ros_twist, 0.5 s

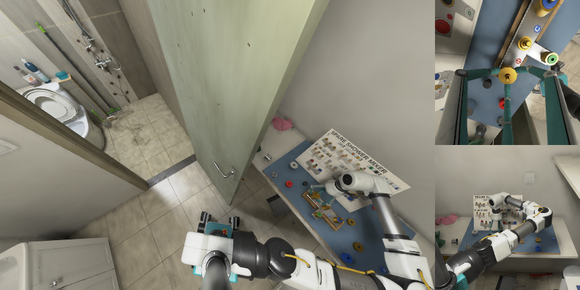R 359 -547 935, 0 0 -100, -63 77 0, 36, tips 0 -24 198, 21 13 199, -21 12 199. Base. Camera 91 -2 1832, 50 8 -86, 15 -99 -1

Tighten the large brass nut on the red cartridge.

twist: {linear: {x: 0.000, y: 0.000, z: -0.001}, angular: {x: -0.01, y: 0.00, z: -2.19}}
gripper: {position: 0.021}
thumb: {thumb_x: 0.000, thumb_y: -0.008, thumb_z: 0.003}
index: {index_x: 0.008, index_y: 0.004, index_z: 0.004}
middle: {middle_x: -0.007, middle_y: 0.005, middle_z: 0.004}
cmd_vel: {linear: {x: 0.000, y: 0.000}, angular: {z: 0.000}}
